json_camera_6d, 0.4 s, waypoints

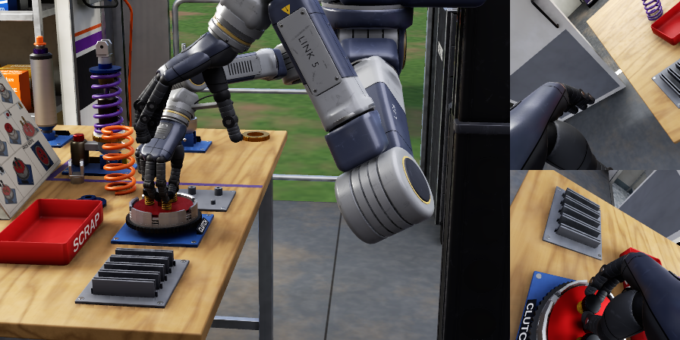R -171 45 1649, 2 95 30, -49 27 -83, 17, tips 14 31 124, 23 63 125, 5 63 125, -10 40 62, -21 39 56. L -84 -50 1121, 1 96 29, 99 3 -14, 96, tips 15 12 123, 21 -106 124, 4 -106 125, -13 -107 122, -28 -104 102. Base. Camera 603, -1 -96 -29
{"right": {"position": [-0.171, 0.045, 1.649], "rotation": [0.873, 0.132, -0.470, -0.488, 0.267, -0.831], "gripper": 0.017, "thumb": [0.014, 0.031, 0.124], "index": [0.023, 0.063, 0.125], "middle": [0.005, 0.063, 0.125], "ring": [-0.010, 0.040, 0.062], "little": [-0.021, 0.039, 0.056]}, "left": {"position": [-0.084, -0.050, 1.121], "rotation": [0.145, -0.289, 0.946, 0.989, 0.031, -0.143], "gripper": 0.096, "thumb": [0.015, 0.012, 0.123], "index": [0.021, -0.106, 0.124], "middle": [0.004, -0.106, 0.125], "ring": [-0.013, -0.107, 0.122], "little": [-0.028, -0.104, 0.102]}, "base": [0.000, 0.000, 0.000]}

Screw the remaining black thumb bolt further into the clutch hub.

{"right": {"position": [-0.170, 0.045, 1.648], "rotation": [0.367, 0.273, -0.889, -0.930, 0.117, -0.348], "gripper": 0.003, "thumb": [0.019, 0.057, 0.113], "index": [0.021, 0.049, 0.120], "middle": [0.005, 0.050, 0.119], "ring": [-0.010, 0.040, 0.058], "little": [-0.021, 0.040, 0.054]}, "left": {"position": [-0.084, -0.049, 1.121], "rotation": [0.145, -0.288, 0.946, 0.989, 0.032, -0.142], "gripper": 0.096, "thumb": [0.015, 0.012, 0.123], "index": [0.021, -0.106, 0.124], "middle": [0.004, -0.106, 0.125], "ring": [-0.013, -0.107, 0.122], "little": [-0.028, -0.104, 0.102]}, "base": [0.000, 0.000, 0.000]}
